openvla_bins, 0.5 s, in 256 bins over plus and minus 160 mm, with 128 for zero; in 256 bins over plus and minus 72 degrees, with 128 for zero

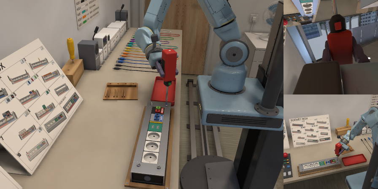R 76 -75 874, 28 78 -56, 95 -15 27, 41. Base. Camera 1405, 1 -87 -50

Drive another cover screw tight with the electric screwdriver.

129 128 128 128 128 128 113 128 128 128
